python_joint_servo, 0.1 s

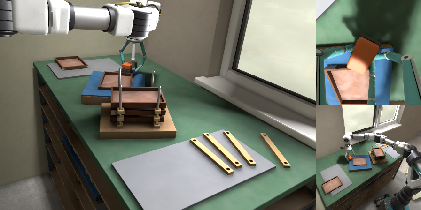R joints 84 57 -77 55 -95 93 -62, 623 -491 859, -4 5 -100, -53 -85 -2, 36, tips 0 -42 199, 6 14 194, -2 15 193. Torso joints 299. Base. Camera -606 -572 1290, 90 -4 -44, -1 -100 8
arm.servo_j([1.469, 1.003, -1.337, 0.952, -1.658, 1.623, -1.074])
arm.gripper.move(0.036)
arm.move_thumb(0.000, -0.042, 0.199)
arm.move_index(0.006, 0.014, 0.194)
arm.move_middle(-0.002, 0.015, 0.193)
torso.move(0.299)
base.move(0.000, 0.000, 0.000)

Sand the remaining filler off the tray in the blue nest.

arm.servo_j([1.482, 0.970, -1.338, 0.867, -1.667, 1.630, -1.125])
arm.gripper.move(0.021)
arm.move_thumb(0.000, -0.009, 0.191)
arm.move_index(-0.009, -0.004, 0.185)
arm.move_middle(0.005, -0.007, 0.187)
base.move(0.000, 0.000, -0.001)
